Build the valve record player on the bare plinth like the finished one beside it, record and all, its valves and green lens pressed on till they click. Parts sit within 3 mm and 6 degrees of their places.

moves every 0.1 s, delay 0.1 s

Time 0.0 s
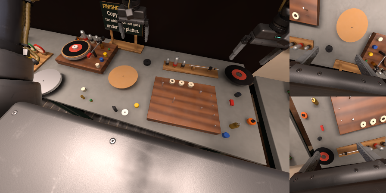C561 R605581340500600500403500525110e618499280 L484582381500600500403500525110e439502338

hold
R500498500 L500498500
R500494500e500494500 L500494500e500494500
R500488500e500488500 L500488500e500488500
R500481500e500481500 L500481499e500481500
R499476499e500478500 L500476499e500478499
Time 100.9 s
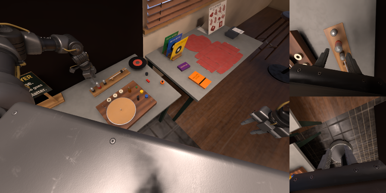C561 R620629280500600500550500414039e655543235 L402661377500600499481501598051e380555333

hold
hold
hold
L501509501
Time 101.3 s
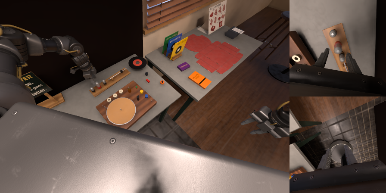C561 R620629280499600500550500414039e655543235 L402662377500600499481501598051e380556333

L501519501
L501527500
L500528500e510514504
L501529500
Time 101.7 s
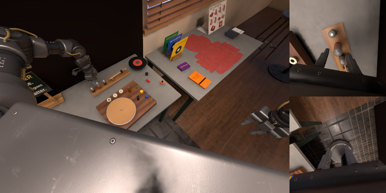C561 R620629280499600500550500414039e655543235 L402668377500600499481501598051e382560334

L500529500
L500525499
L500519500
L500511500
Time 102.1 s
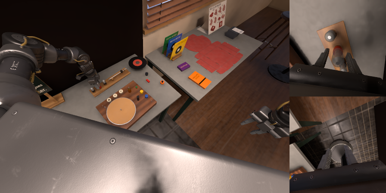C561 R620629280499600500550500414039e655543235 L402679377500600499481501598051e386566336

L500506500500501499460
L500502500500501500460
L500501500500500500460
L500500500501500500460
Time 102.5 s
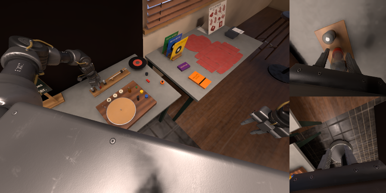C561 R620629280500600500550500414039e655543235 L402683377500600499482501598043e387569336

L499500500500500500469
L499500500500500500500
L500500500
hold
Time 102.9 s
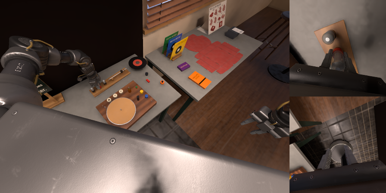C561 R620629280500600500550500414039e655543235 L402683377500600499482501598030e387569336

hold
hold
L500490500
L502480497500501500500
L511473487500505500500
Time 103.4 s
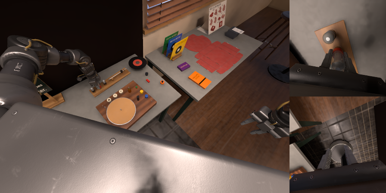C561 R620629280500600500550500414039e655543235 L402681377500600499482501598030e387568336

L522474472500511500500
L534477459500517500500
L539480451500521500500
L542483449499522500500
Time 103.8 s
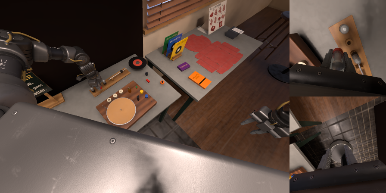C561 R620629280500600500550500414039e655543236 L411671366500600500498500600030e381561333

L542484450499522500500
L539486454499520500500
L534490460499518500500
L523500473499512499500
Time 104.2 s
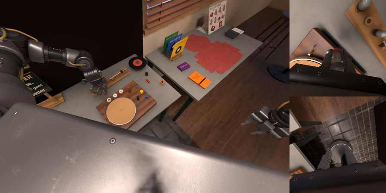C561 R620629280500600500550500414039e655543235 L426665347499600500525500597030e380558333

L512509485
L503510495
L500505499500500500500
hold
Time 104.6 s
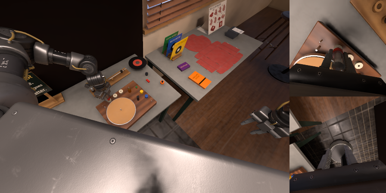C561 R620629280499600500550500414039e655543235 L431667342500600499533501594030e383560335

hold
hold
hold
L500500500
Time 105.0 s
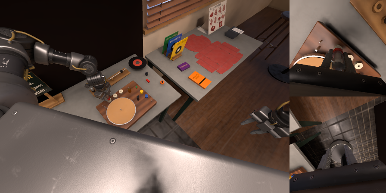C561 R620629280499600500550500414039e655543236 L431667342500600499533501594030e383560335

L500502500
L500504500
L500506500
L500506499
L500506499
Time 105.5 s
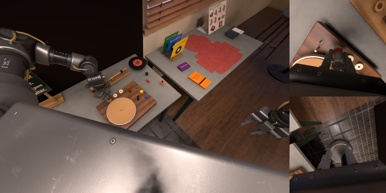C561 R620629280500600500550500414039e655543235 L431669342500600499533501594030e383561335

L500505500
L500505500
L500505500
hold
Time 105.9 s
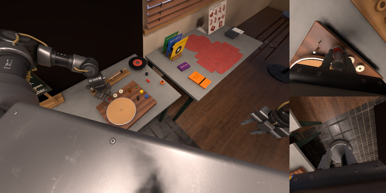C561 R620629280500600500550500414039e655543235 L431671342500600499533501594030e384563335

hold
hold
L500504499
L500507499
